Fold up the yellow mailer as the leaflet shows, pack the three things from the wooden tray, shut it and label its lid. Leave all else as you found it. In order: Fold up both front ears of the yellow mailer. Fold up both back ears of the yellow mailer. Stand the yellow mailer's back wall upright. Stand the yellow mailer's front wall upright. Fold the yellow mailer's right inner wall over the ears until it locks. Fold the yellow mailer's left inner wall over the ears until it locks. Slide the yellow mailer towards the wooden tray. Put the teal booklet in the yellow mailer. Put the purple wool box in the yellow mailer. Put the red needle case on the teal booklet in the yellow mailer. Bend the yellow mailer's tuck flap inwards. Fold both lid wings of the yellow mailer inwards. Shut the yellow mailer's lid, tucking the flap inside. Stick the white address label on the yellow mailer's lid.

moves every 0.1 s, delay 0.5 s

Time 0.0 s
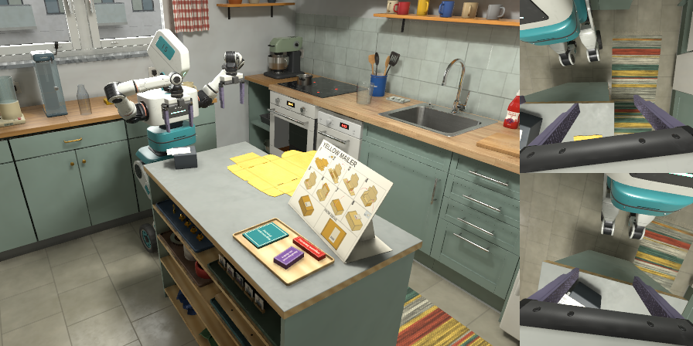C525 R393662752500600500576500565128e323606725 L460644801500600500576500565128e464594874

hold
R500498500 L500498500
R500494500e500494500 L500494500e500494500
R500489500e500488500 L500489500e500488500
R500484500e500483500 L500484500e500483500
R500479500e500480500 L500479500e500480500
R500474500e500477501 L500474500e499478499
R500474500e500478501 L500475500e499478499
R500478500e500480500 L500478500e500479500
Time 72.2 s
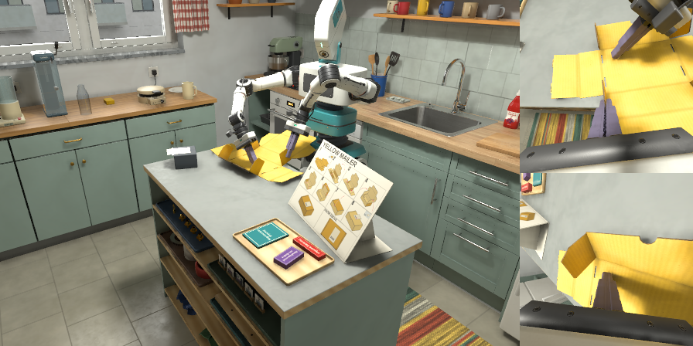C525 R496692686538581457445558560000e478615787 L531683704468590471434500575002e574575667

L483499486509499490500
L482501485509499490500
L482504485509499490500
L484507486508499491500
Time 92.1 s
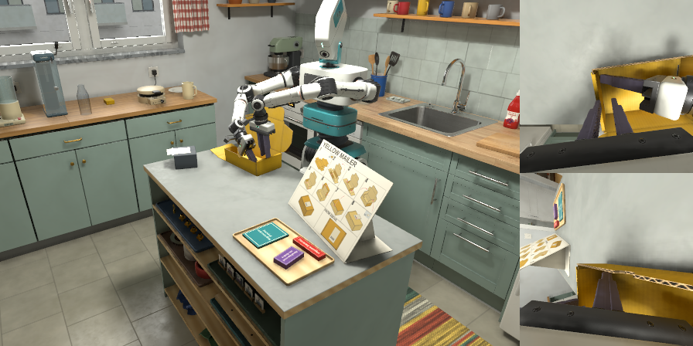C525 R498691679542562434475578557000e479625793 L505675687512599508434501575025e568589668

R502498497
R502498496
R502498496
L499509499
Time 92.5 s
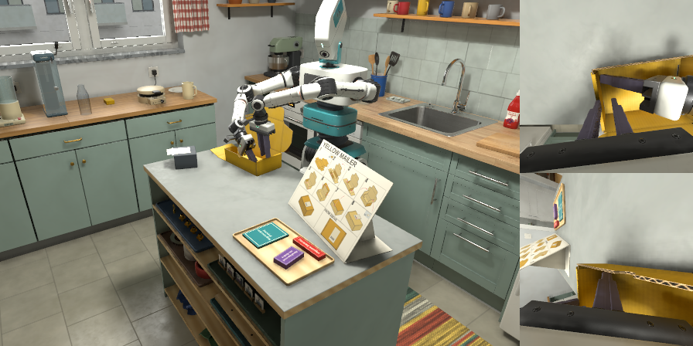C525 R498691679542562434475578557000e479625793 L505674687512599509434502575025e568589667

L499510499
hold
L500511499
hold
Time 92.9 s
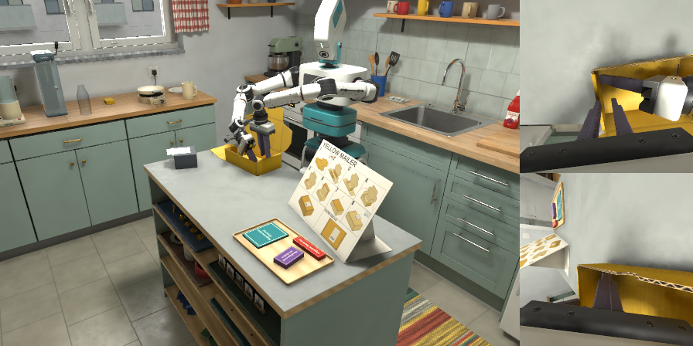C525 R498691678542563435475577558000e479624793 L506674687512599510434501575025e569589667

hold
L500514499
L500518499
L500521499
L500522499
L500522499
R502499496
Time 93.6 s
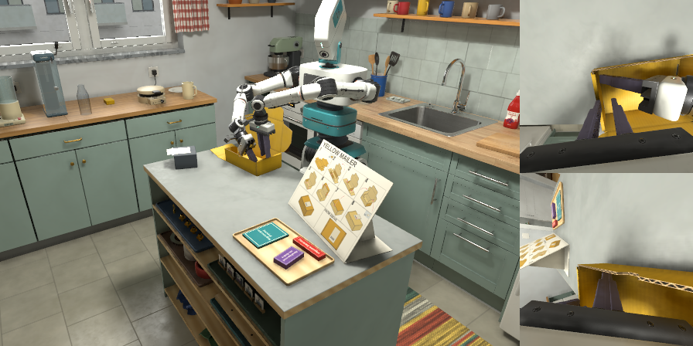C525 R498691678542563435475577558000e479624792 L506674687512599510434501575025e569589667

hold
hold
R499498499
R494496504 L500520499
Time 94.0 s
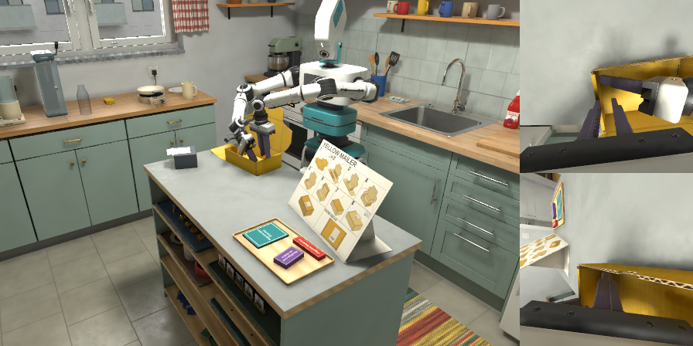C525 R498691678542563435474577558000e479624792 L505675687512599509434501575025e568590668

R485485516501499500500e494486516 L501511499
R474476529504498502500e491474524 L501499499
R471472537509496506500 L500489499
R473474542514493510500 L500482500
R474474544517491512500 L500486501
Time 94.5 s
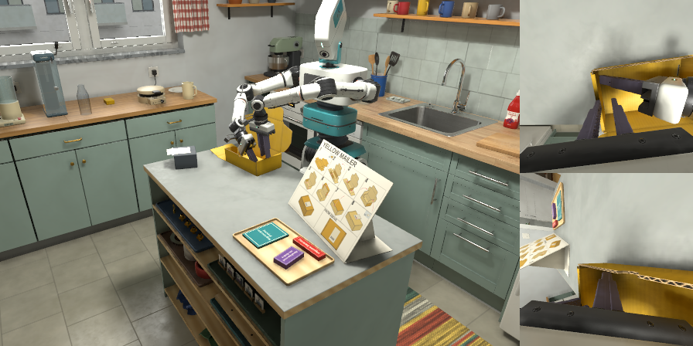C525 R498690679543563435475578558000e479624794 L505675687512599508434502575025e568590668

R472476545518491513500 L500495500
R470479546519491512500
R469482547520491512500
R471487545519491511500
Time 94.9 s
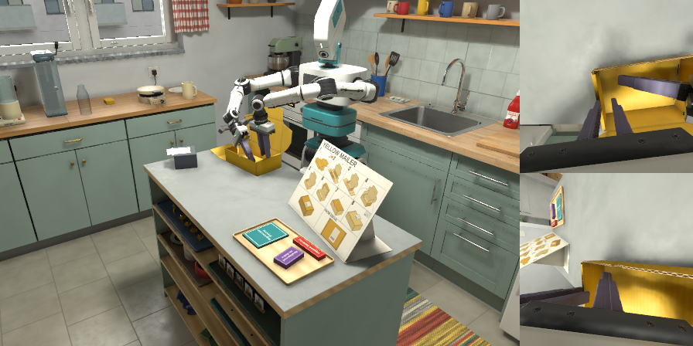C525 R488680692541571442467570563000e475610802 L505672687512599510434500575024e570587667

R474492541517493509500
R481496528512495505500
R489498515507497503500e502491495
R495500506504499502500
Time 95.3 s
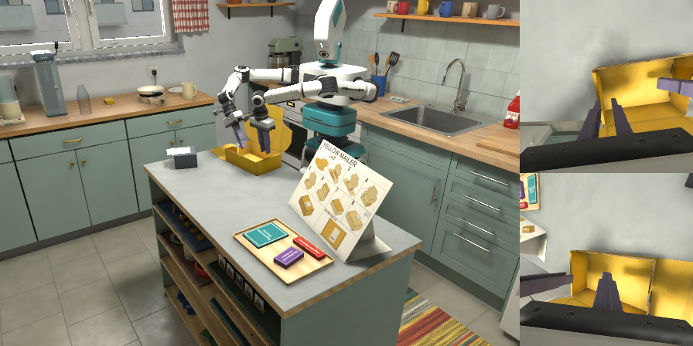C525 R476670712532589468448545573000e475596804 L505669687512599510434500575024e570587667

R498500503
hold
hold
hold
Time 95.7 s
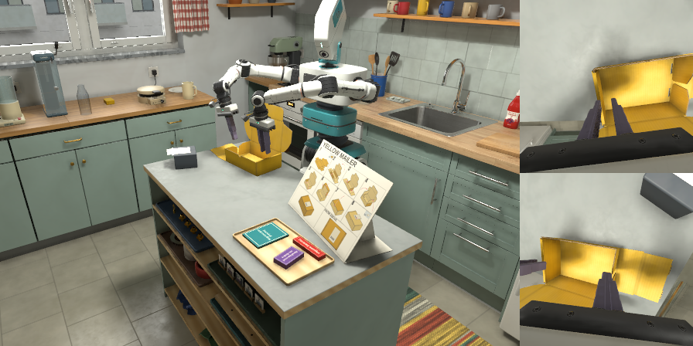C525 R466666726524597490438524575000e476591803 L505669687512599510434500575024e570587667

hold
R490507514499500500500 L506504492500500500504
R480513528497500501500 L511510485
R475516534496500501500 L509521489
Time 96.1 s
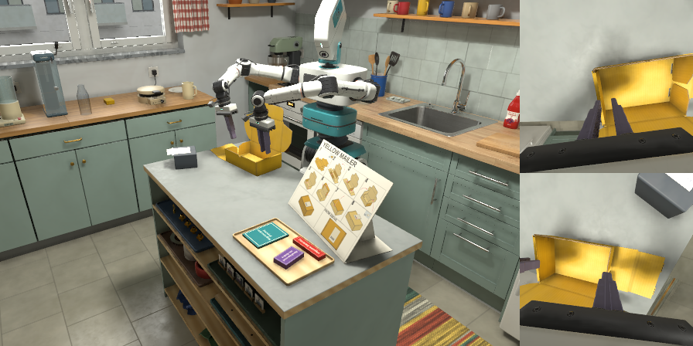C525 R465666727523597492437521575000e476590803 L505669687512599510434500575024e570587667

R475515533496500501500 L503529497
R476515533497501501500 L500527500
R476515533497501501500 L499520500500500500472
R476515533497501502500 L501511500
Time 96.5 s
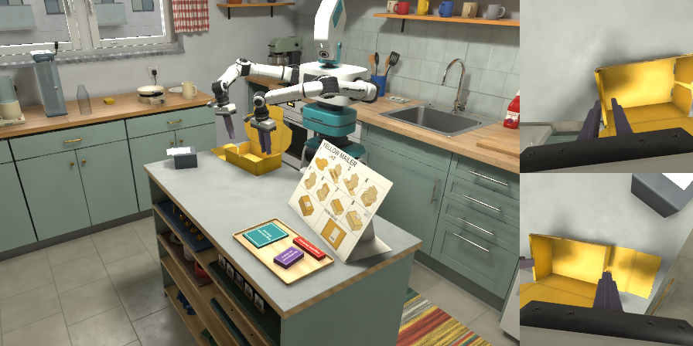C525 R461669733522597490437522574000e476592808 L508671684512599510434500575028e572587664

R475515533497500502500
R477517531496500501500 L500500500
R481522527496501500500
R493530512495501498500
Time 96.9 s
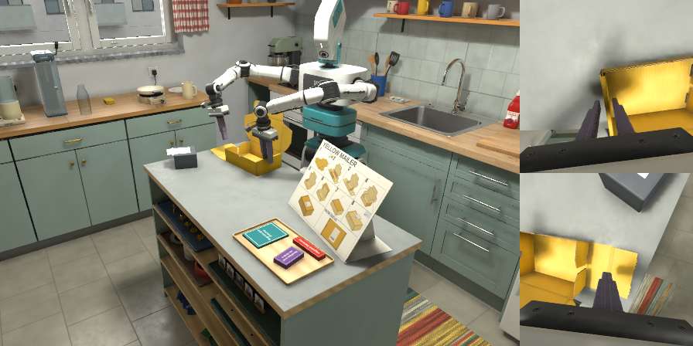C525 R451675748521597485437525574000e476597821 L509682683512599511434500575028e571593663

R503534497495500497500e499512497
R505523494497500498500
R502508497
hold
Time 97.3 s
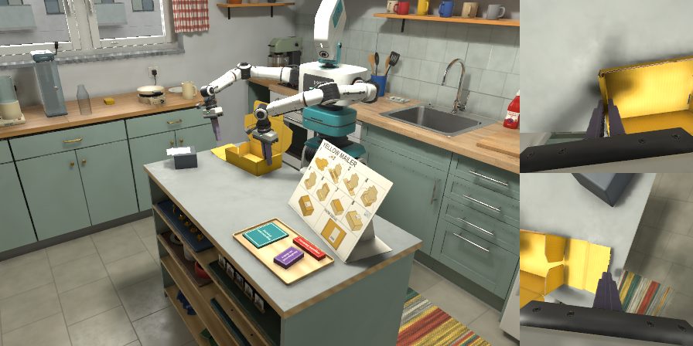C525 R441683761519596479437529573000e478601829 L509683683512599511434500575009e571593663

R500500500500500500500
hold
hold
hold
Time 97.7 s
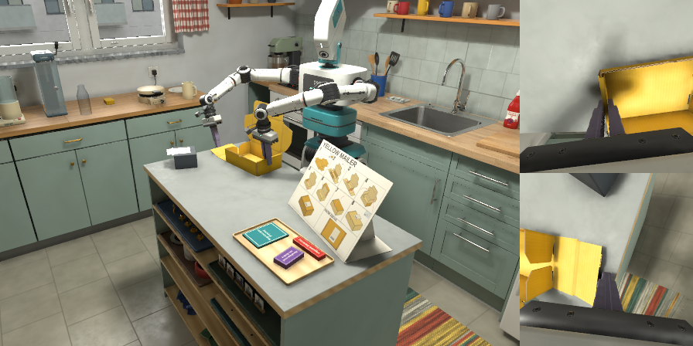C525 R442693760522594474439534571000e478605828 L509683683512599511434500575009e571593663

hold
hold
L500500501
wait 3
R504498496499500499500
R508494491498500498500
R509483489496500497500
R510472488494500495526
R512469487492500493500
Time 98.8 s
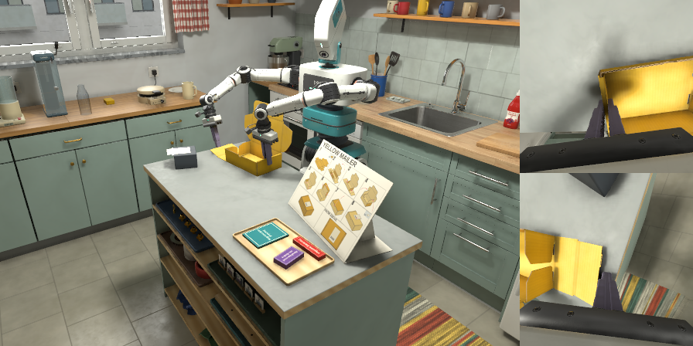C525 R442693760522594474439534571000e478605828 L509683683512599511434500575009e571593663

R513472486492499491540
R516476482494499490540
R520480477496499489540
R526485472499498490523
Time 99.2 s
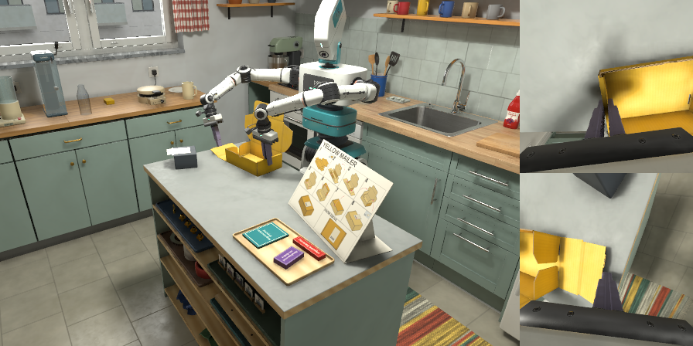C525 R445688757525592470440539570000e478604829 L509683683512599510434501575009e571593663

R529490468502498491505
R531497467503498494500
R529503467503498496494e496498477
R524507473503499499500e497497480 L500500501500501500500e500498501
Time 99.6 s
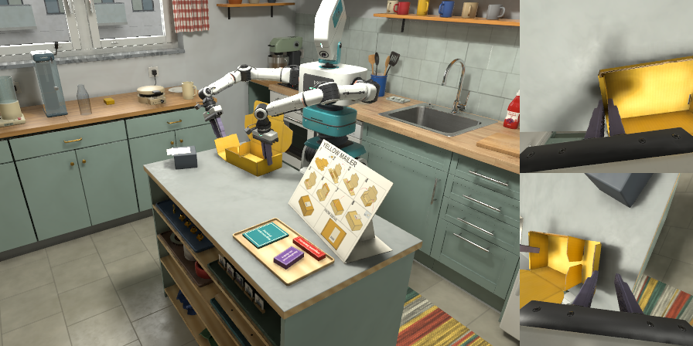C525 R451676751537585462445553565057e477603827 L509683683512599510434501575009e571593663

R518509480503500502500 L500500500
R510507489502500502500
R504503495
hold
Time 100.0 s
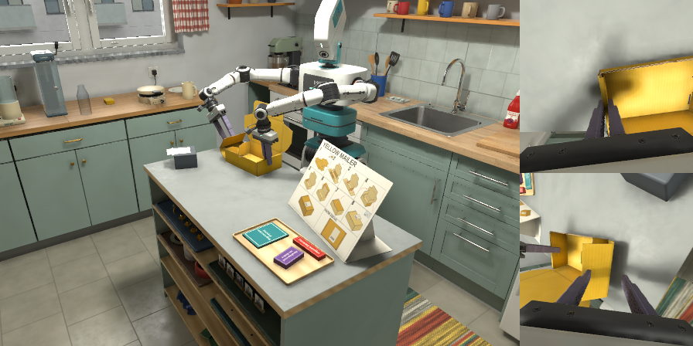C525 R463673737547581465449557565072e475603818 L509683683512599510434500575009e571593663

hold
hold
R506506491503500502496
R512513484505499505500
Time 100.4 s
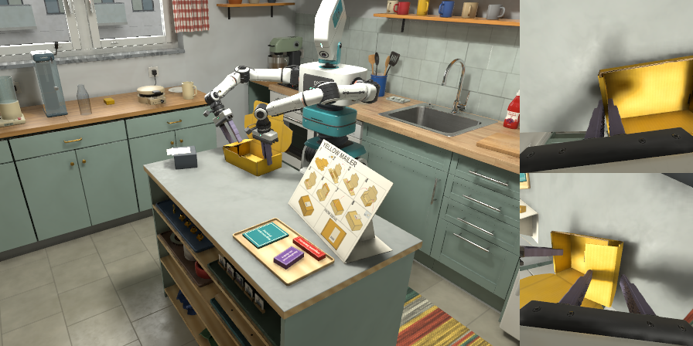C525 R470675729547583469448554566066e475602814 L509683683512599510434500575009e571593664

R510517486509499508500
R504518494512499511500
R500516500514499512493
R498514503514498512481 L500500500500500500521
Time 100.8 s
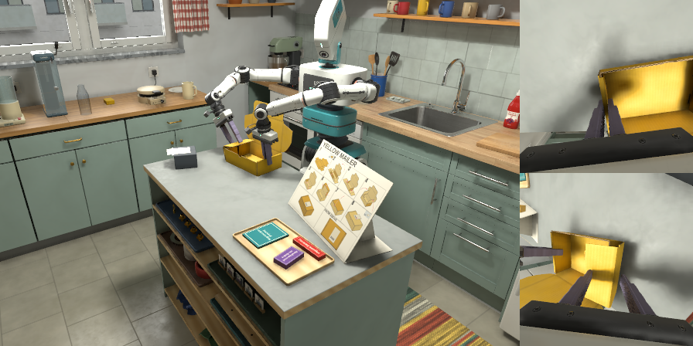C525 R470676729546583469448554566066e475602812 L509683683512599510434500575009e571593664

R496511504513498512500
R497508504512498511490
R496505504512499510489
R497503502511499509496 L500498500
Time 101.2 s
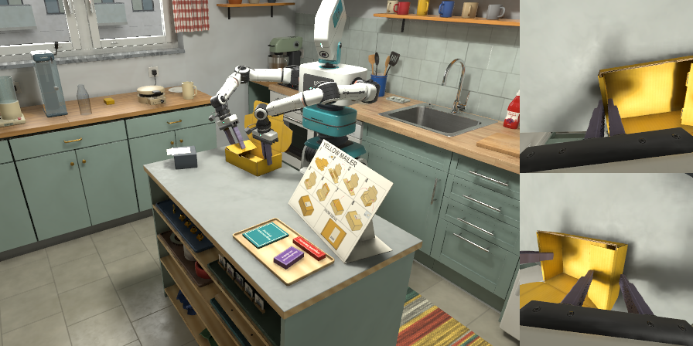C525 R473683724536592482441537572056e475599803 L509683683512599510434500575009e571593663

R497502503508499507500 L500487499
R497502503504500504497 L501475499
R497502504502500502500 L500466500
L500464501
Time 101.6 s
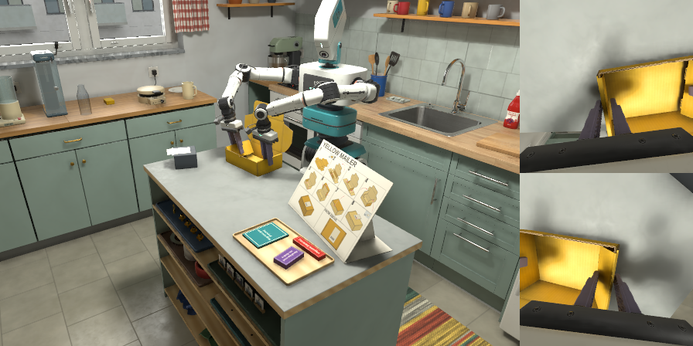C525 R472687726520598501435512575033e477596793 L509683683512599510434500575030e571593663

L500476500
hold
hold
R500501501500500500490
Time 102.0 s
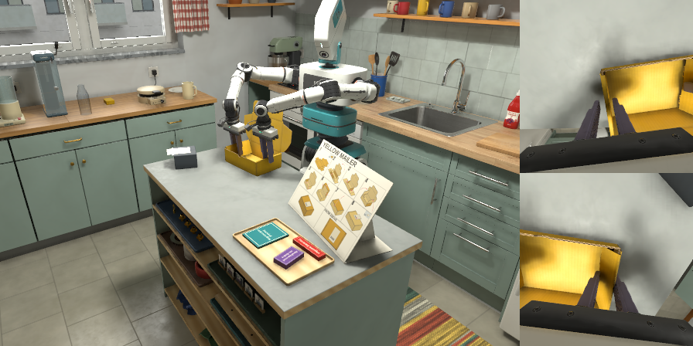C525 R471687727511599511434499575030e478594788 L509675683512599510434500576030e573588663

R500501501500500500490
R500501501501500500490
hold
R500501500500500500490
